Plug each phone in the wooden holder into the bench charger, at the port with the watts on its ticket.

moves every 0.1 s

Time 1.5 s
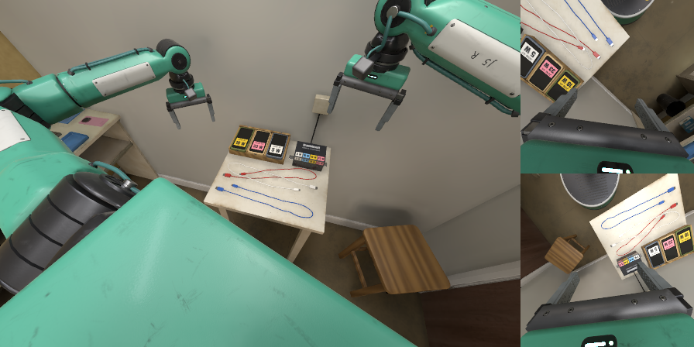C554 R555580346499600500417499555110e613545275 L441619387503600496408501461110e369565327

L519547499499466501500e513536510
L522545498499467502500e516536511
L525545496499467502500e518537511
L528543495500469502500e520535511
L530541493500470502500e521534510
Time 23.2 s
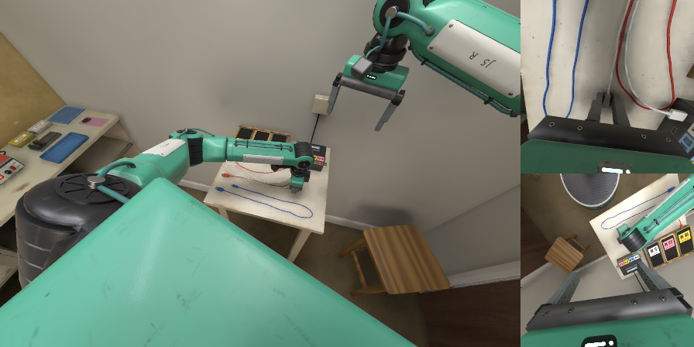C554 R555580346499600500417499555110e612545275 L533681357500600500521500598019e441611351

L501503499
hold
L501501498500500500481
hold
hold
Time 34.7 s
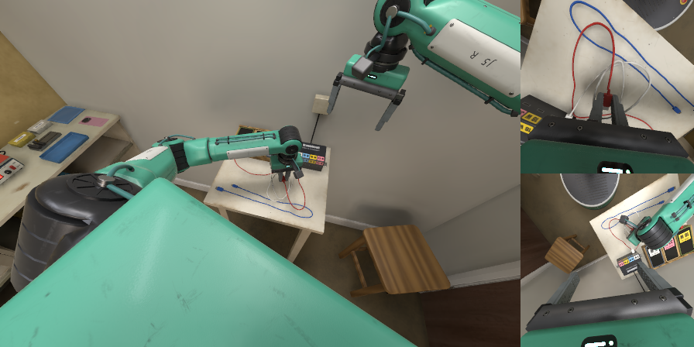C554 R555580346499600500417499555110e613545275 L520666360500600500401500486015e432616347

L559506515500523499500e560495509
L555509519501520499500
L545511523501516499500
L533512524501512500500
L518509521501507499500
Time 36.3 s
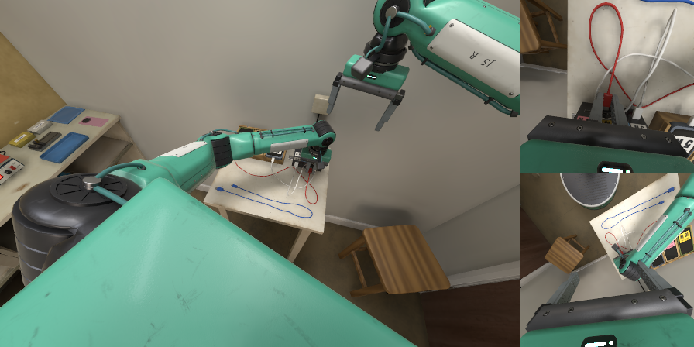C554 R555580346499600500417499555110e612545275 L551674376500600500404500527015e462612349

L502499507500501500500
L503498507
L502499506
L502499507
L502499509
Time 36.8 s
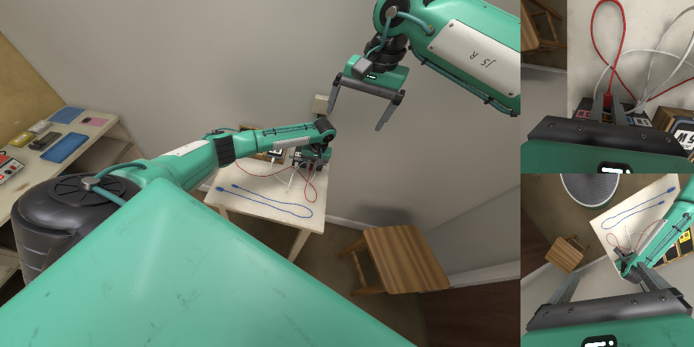C554 R555580346499600500417499555110e612545275 L552674380499600499404500528015e465611350

L503499510
L503499510
L502499508
hold
L501499504
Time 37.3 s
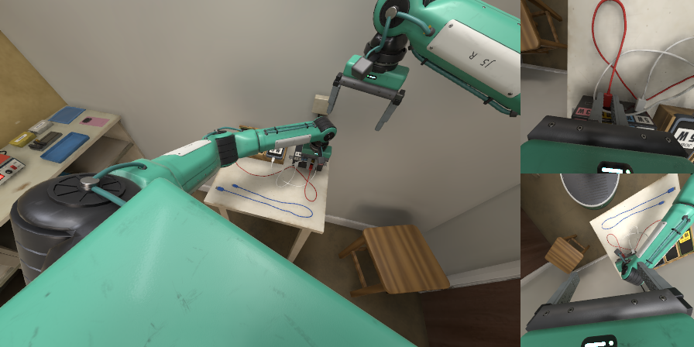C554 R555580346499600500417499555110e613545276 L553674381499600498404499527015e467611350

L500499501
L500499498
L499499497
L499499497501500499500
hold
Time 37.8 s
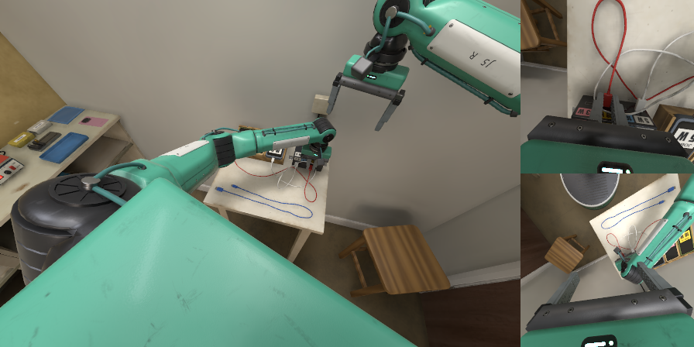C554 R555580346499600500417499555110e612545275 L552674380500600501404500528015e464611349

hold
hold
L499499497499500500510
L499499497499500500507
hold
L499499497500500501500
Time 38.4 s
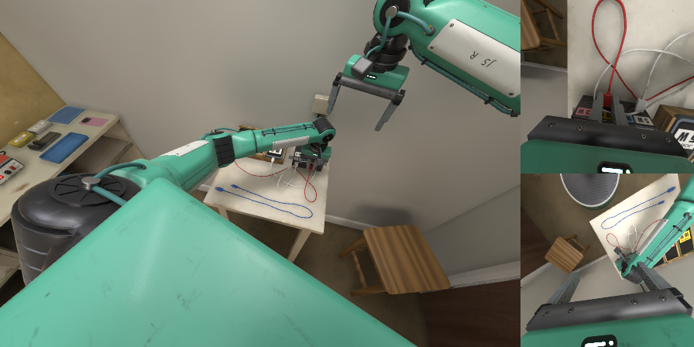C554 R554580346499600500417499555110e612545275 L552674380501600500404501528015e464612349

hold
hold
hold
L500499499
hold
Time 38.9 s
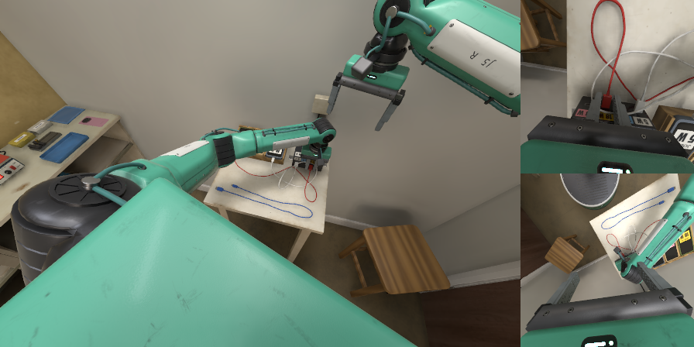C554 R555580346499600500417499555110e612545275 L552674380500600500404500528022e464612349

hold
hold
L500491499
L498481498500498500503e498492506
L490467497500493500500
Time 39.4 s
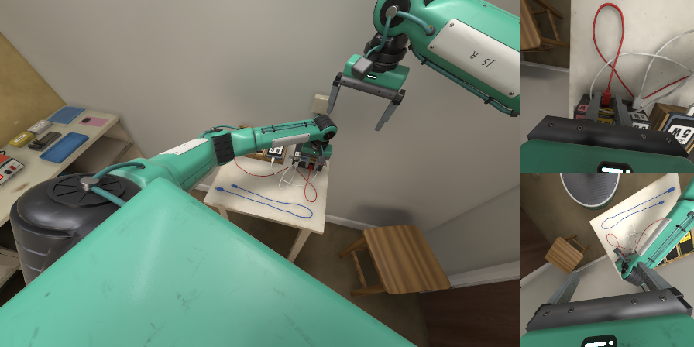C554 R555580346499600500417499555110e612544275 L552669379500600500403500525025e463610350

L479459494500486500497
L463462491500480500500
L451472488500476500500
L444483486499472500500
L443491485499470500500
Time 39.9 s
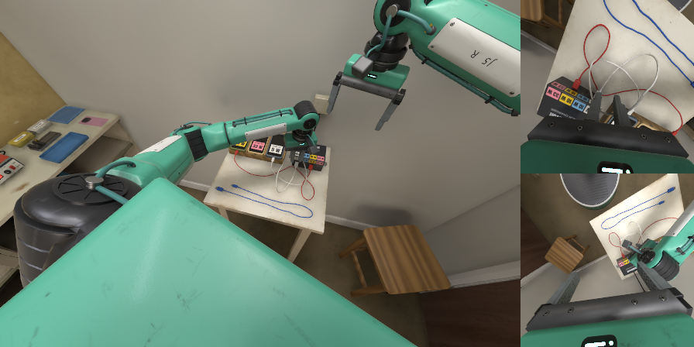C554 R555579346499600500417499555110e612544275 L530654374501600500401501485022e443609353

L443498485499468500500e445503490
L443502486500467500500
L443506486499468501503
L444509485499468501500
L445512486499469500500
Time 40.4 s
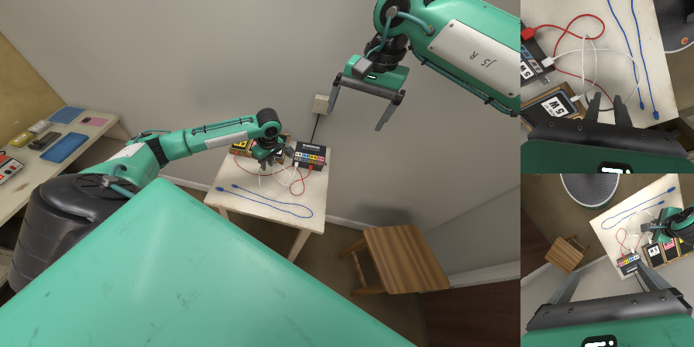C554 R555580346499600500417499555110e613545275 L501657368500600500425500434025e414610345

L445514486500470500497
L445517486500472500500
L447520486500474501500
L454522488499480501500
L465521490499486500500e472484486
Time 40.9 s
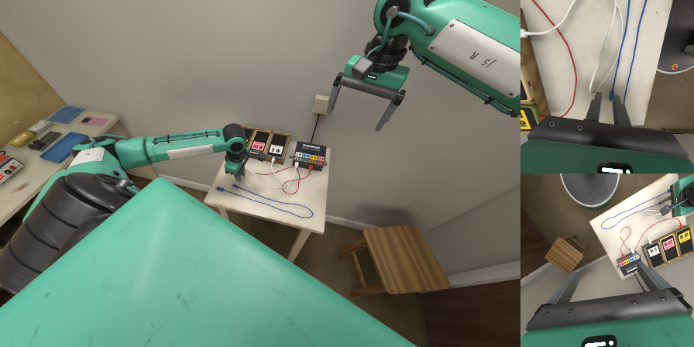C554 R555580346499600500417499555110e613545275 L477666362500600500459500409022e388604333

L479517493500491500500e484490492
L490512496500495500503
L497507498
L499502499
hold
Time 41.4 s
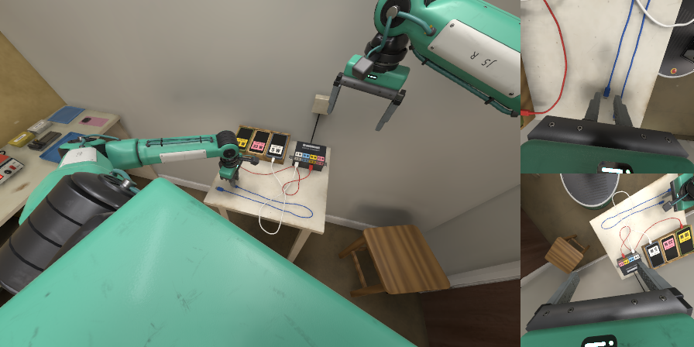C554 R555580346499600500417499555110e613545275 L470672361500600500467500406025e383601331

hold
hold
hold
hold
L501505499500502500494
L501512499501504500500
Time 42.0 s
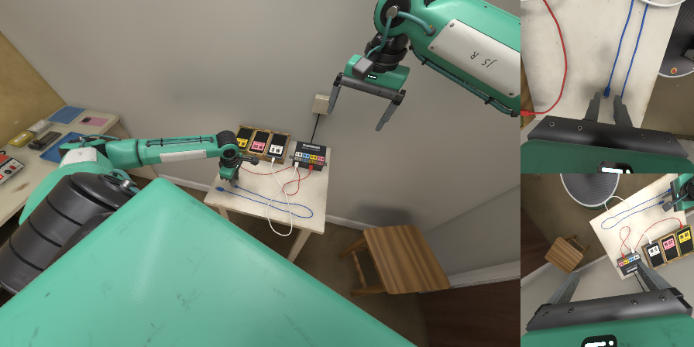C554 R555580346499600500417499555110e613545275 L470672361500600500466500406022e384601331

L501516498501505500500
L500516498500504500500
L500513499
L500509499
L501505499
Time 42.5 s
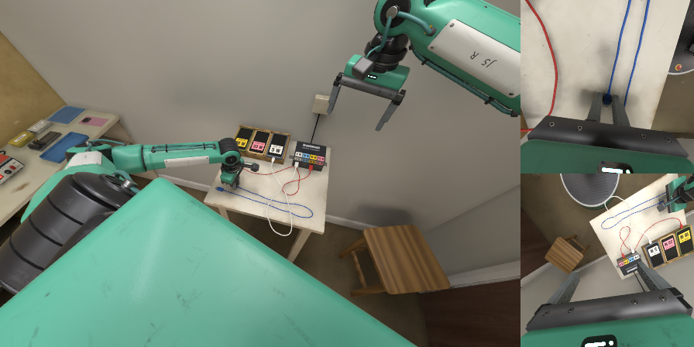C554 R555580346499600500417499555110e613545275 L470680361500600500461500408019e385604330

L500502498
L500500499
L500500499500500500481
hold
hold
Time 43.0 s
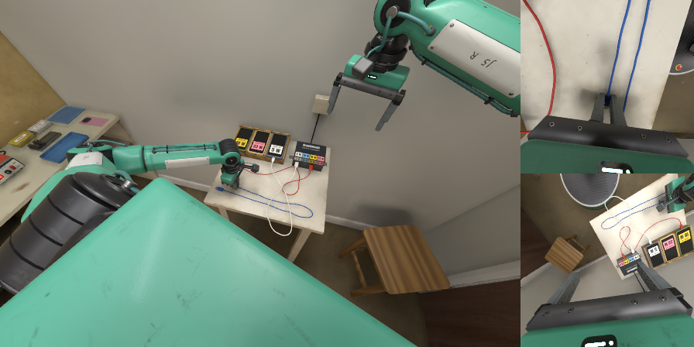C554 R555580346499600500417499555110e613545275 L471681361500600500461500408011e385605330

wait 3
L500492499501502500500
L502483501501506500500
L507474507500518500500
L512471514500530500500
L516476520500537500500
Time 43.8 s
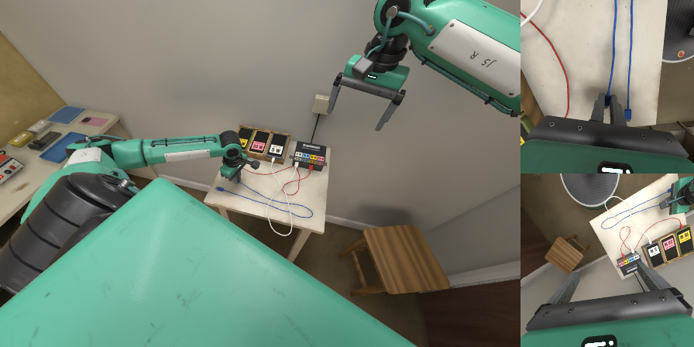C554 R555580346499600500417499555110e613545275 L472673363500600500445500416011e387602333

L519484524500541501500
L520491526500543501500
L519495527501543500500
L518499527500543500500
L518501528500541500500
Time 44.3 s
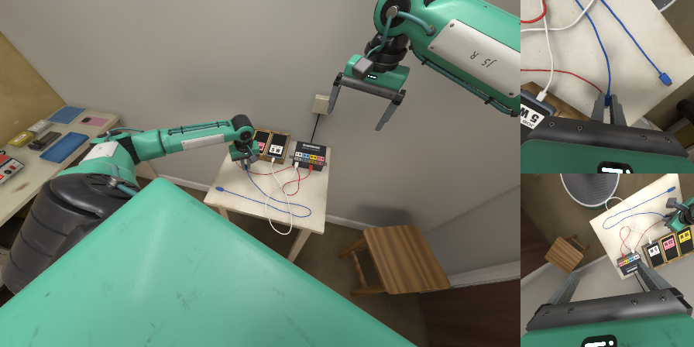C554 R555580346499600500417499555110e613545275 L482668378500600499402500483011e398604340

L517504529501536500500e526502515
L515506526501529500500
L510506520501518500500
L506504512500509500500
L502501506
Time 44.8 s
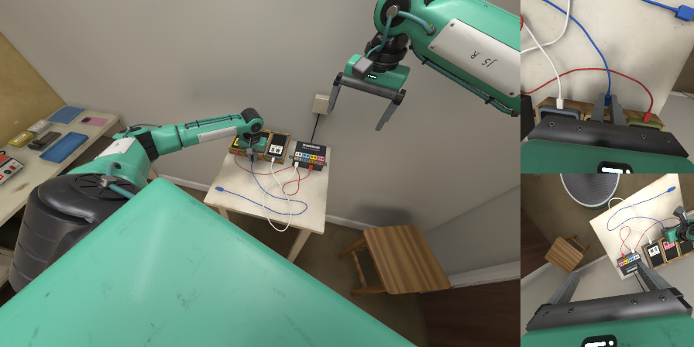C554 R555580346499600500417499555110e613545275 L489671389499600500403499525011e408605346

hold
L500499499
hold
hold
L500499500500501499500
L500499502
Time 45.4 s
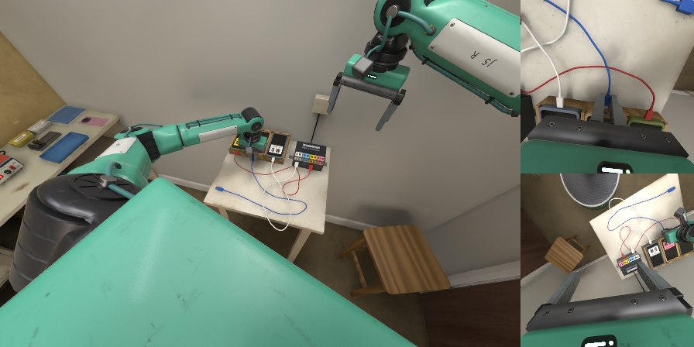C554 R555580346499600500417499555110e613545275 L489671391500600499404500528011e408605346

L500499505
L502499507501500500500
L503499507
L503499506
L502499506
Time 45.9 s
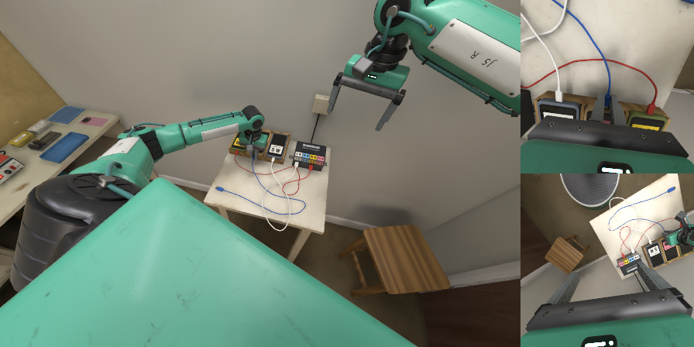C554 R555580346499600500417499555110e613545275 L490671394500600499404500528011e410605347

L502499507
L503499509
L503499508
L502499506
hold
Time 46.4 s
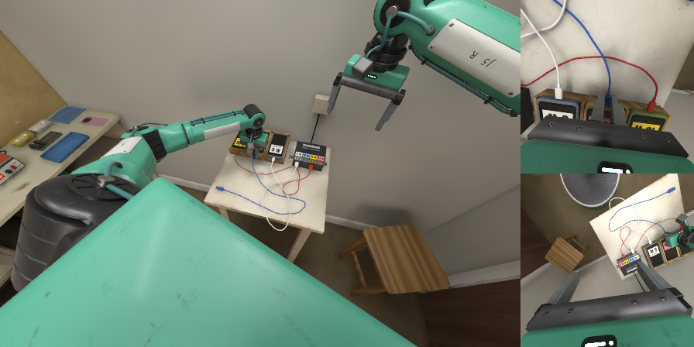C554 R555579346499600500417499555110e613545276 L490671396500600498404500528011e413606348

L501499503
L500499500
L500499498
L500499496
hold
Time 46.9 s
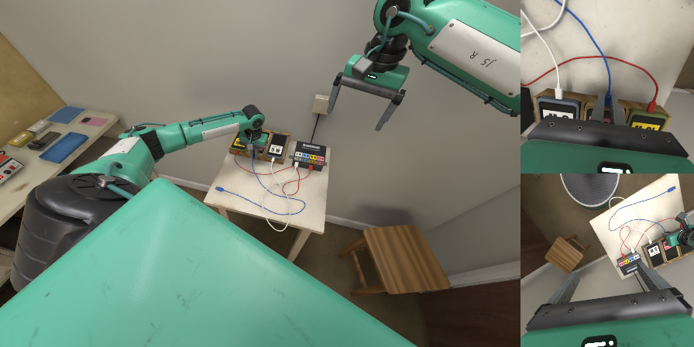C554 R555580346499600500417499555110e613545275 L490671395500600500404500527011e411605347

hold
hold
hold
hold
L500499498500500500511
hold
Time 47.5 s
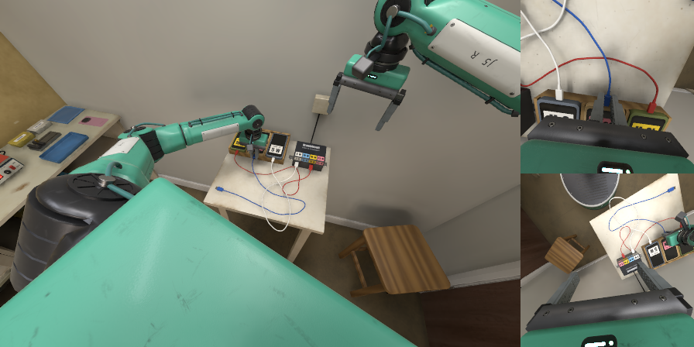C554 R555580346499600500417499555110e613545275 L490671395500600500404500528022e410605347

hold
L500498499
hold
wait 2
L499491498
L497484496500498500504
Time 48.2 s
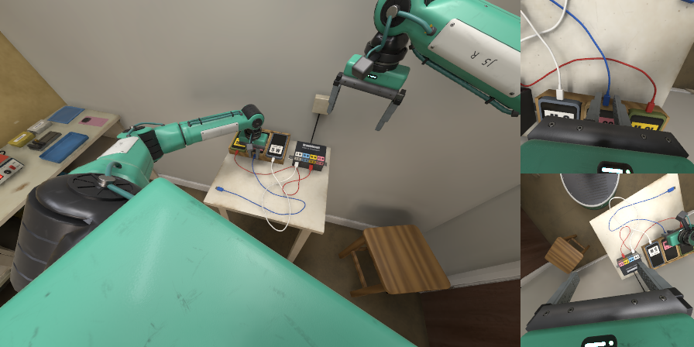C554 R555580346499600500417499555110e613545275 L490669394500600500404500527022e410605347

L487481485500488500500
L476483473500477500500
L470488467500469500500
L469493466499464500500e466487485
L471497467499462500500
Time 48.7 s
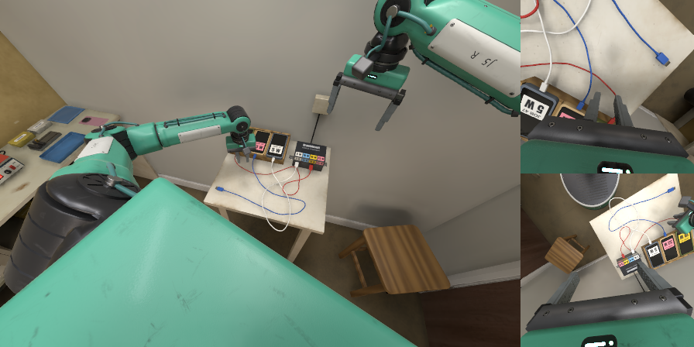C554 R555580346499600500417499555110e613545275 L477663381500600500402500479026e395600341

L472498469499460500500
L473501469500460500500
L472502469500460500500
L472505468499462500500
L472507468499464500500
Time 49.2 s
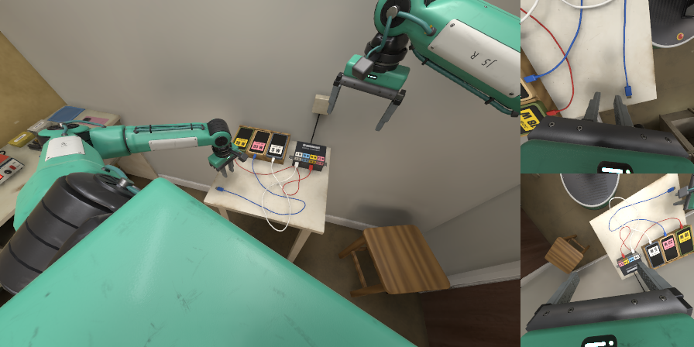C554 R555580346499600500417499555110e613545275 L462665365500600500438500421026e379591332

L475511471500469500500
L479514476500476500500
L487514484500485500500
L494511492500493500500
L498506497500497500500
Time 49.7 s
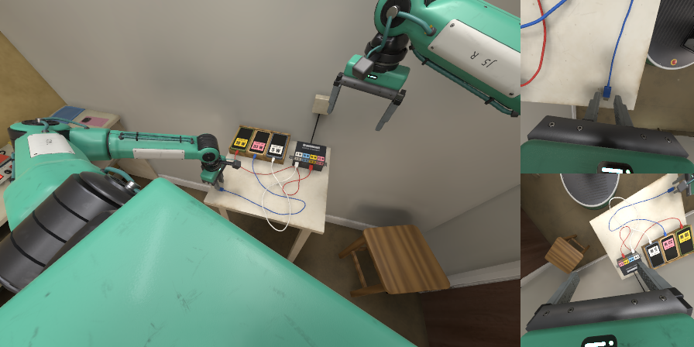C554 R555580346499600500417499555110e613545275 L455671357500600501465501406026e373584328

hold
hold
hold
L500505499500500500497
L500511499
L501516499
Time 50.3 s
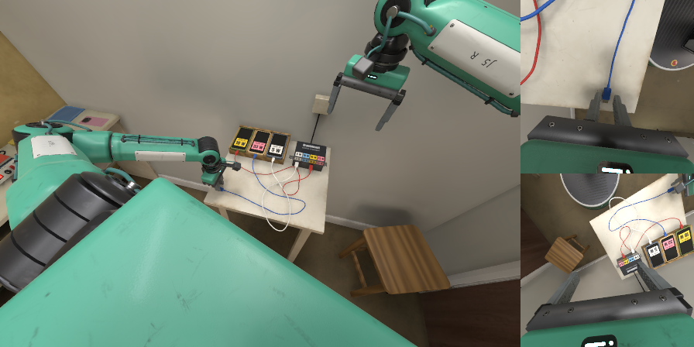C554 R555580346499600500417499555110e613545275 L454675357500600500466500406023e373585327

L501515499
L500512499
L500508499
L500505499
L500503499
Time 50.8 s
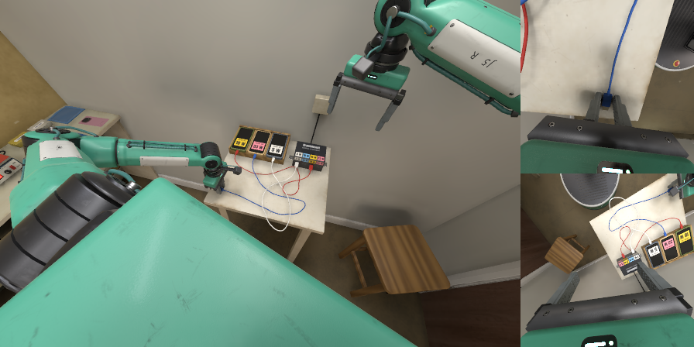C554 R555580346499600500417499555110e613545275 L455681357500600500466500406023e374589327

hold
L500501499500500500477
hold
hold
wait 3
L500494499
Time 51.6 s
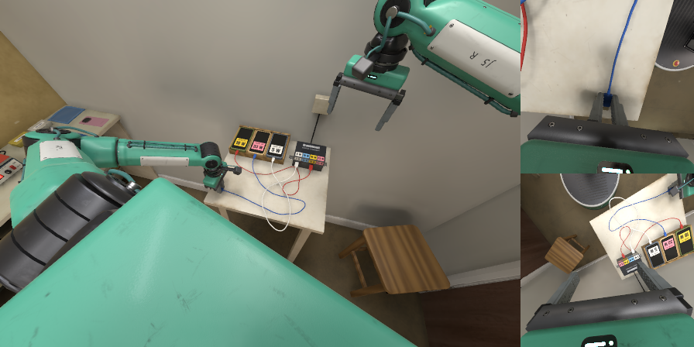C554 R555580346499600500417499555110e613545275 L455681357500600500466500406015e374590327

L502486498500501500500
L512477495500504500500
L524473492500508500500
L542475492501514500500e522524513
L555480494501519500500e537538518
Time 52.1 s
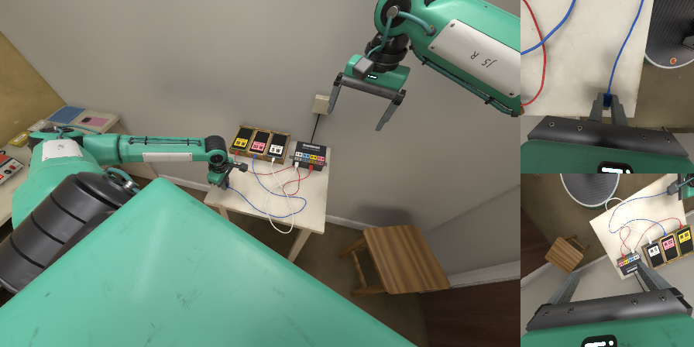C554 R555580346499600500417499555110e613545275 L464671355500600500456500410015e378592330

L563486496500523500500e548545520
L564490498500526500500e555542521
L564493499500528500500e559535522
L563494500501528500500e561527521
L563496501501529500500
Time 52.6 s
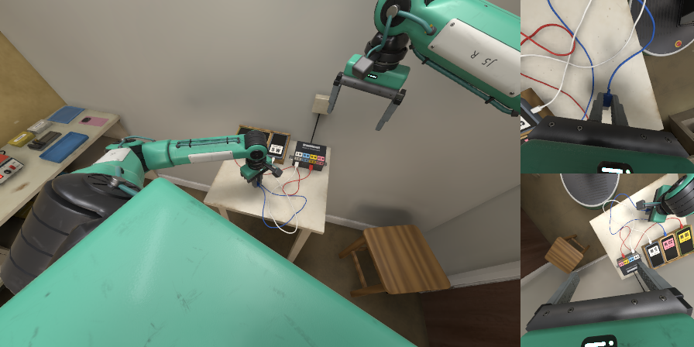C554 R555580346499600500417499555110e613545275 L497666354500600500420500440015e405611340

L563498503501529500500
L563500504500529499500
L562500506500529499500
L562502509500528500500
L562503512501527500500
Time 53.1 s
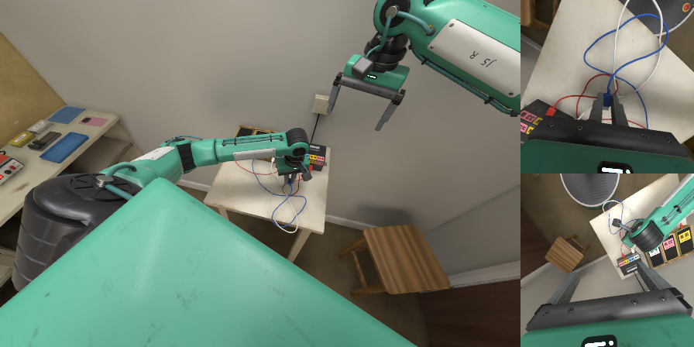C554 R555580346499600500417499555110e612545275 L529666358500600499401500488015e437616347

L562506516501525499500
L558509519501522499500e560490504
L548511523501518499500
L536511525501513500500
L520510521500507500500
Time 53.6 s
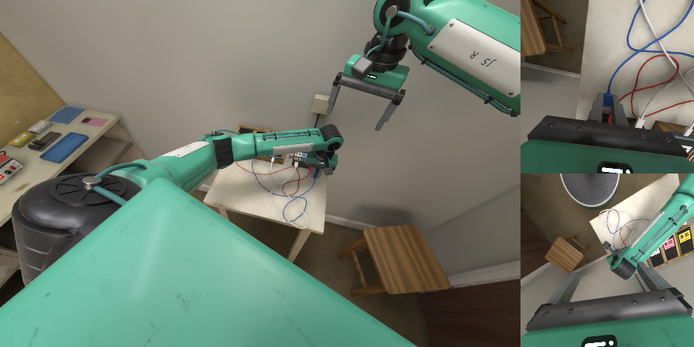C554 R555580346499600500417499555110e612545275 L556671368499600500403499524015e465612349

L509507514500503499500
L502503508
hold
hold
hold
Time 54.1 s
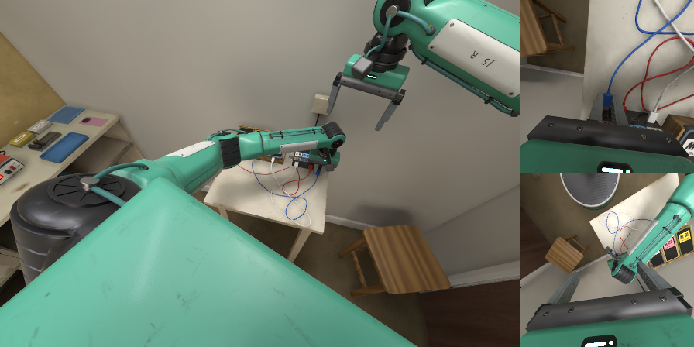C554 R555580346499600500417499555110e612545275 L559673373500600500404500527015e469611348

L500500501
L500500504501501500500
L501499506
L502499507
L503499507
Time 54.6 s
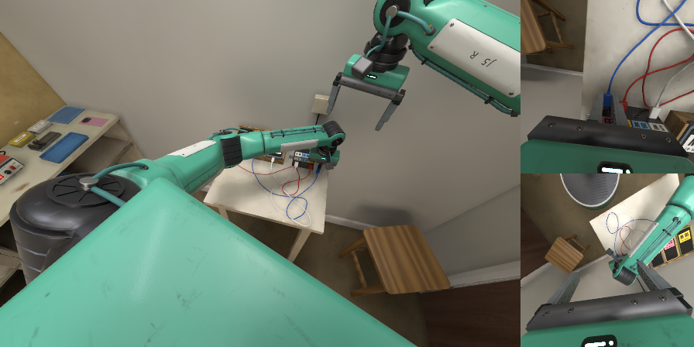C554 R555580346499600500417499555110e612545275 L559674376500600500404500528015e470611348

L502499506
L502499507
L502499509
L503499510
L503499511
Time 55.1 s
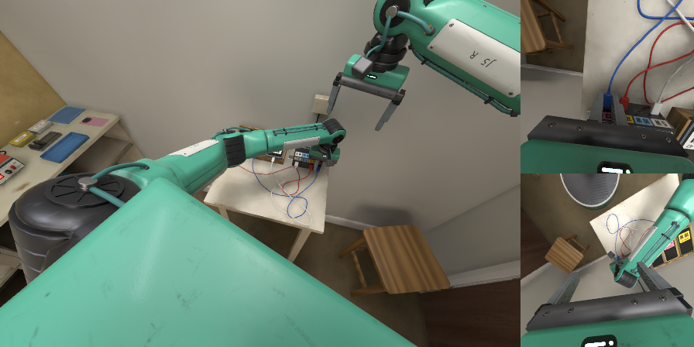C554 R555579346499600500417499555110e613545276 L560674379499600499404500528015e473610349

L503499510
L502499507
L501499504502500499500
L500499500
L500499498
